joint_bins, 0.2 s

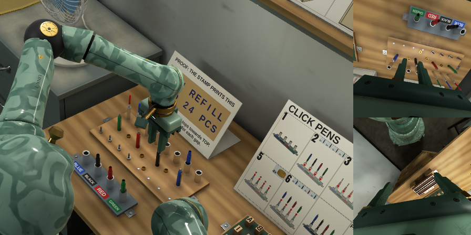R joints 127 12 -97 113 144 -95 125, 349 7 244, 0 0 -100, 0 100 0, 110. L joints -14 113 9 105 132 -84 73, 418 469 155, -2 0 -100, -50 87 1, 28. Torso joints 292. Base. Camera 166 -478 1159, 22 70 -68, 97 -21 10

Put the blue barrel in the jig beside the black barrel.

128 128 128 128 128 128 128 255 82 150 156 91 143 141 106 64 128 128 128 128
